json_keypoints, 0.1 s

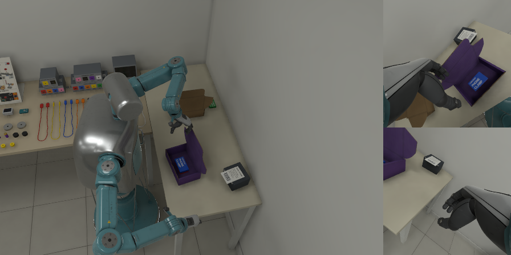R 422 -335 921, -7 20 -98, 94 34 0, 26, tips 15 27 124, 21 67 125, 4 68 125. L 351 106 1077, -26 -5 -97, -93 -27 26, 69, tips 15 -4 125, 21 -89 126, 4 -89 125. Base. Camera 359 -924 2387, 3 63 -78, 100 2 6
{"right": {"points": [431.0, -358.5, 1037.8, 400.7, -342.3, 920.5, 443.6, -326.7, 920.5], "thumb": [14.9, 26.8, 124.0], "index": [21.3, 67.2, 125.0], "middle": [4.0, 67.5, 125.1]}, "left": {"points": [381.8, 111.4, 1193.0, 309.6, 93.6, 1088.7, 392.7, 117.5, 1065.6], "thumb": [14.6, -4.4, 124.6], "index": [21.0, -89.1, 125.7], "middle": [3.9, -88.6, 124.9]}, "base": [0.0, 0.0, 0.000]}

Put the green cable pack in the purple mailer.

{"right": {"points": [431.2, -358.2, 1038.5, 400.8, -342.2, 921.2, 444.0, -326.4, 921.2], "thumb": [15.1, 27.0, 123.9], "middle": [4.0, 67.6, 125.0]}, "left": {"points": [387.8, 141.9, 1217.3, 321.1, 129.8, 1108.6, 404.2, 158.2, 1091.3], "thumb": [14.7, -3.7, 124.7], "index": [21.0, -89.0, 125.7], "middle": [3.9, -88.5, 124.9]}}
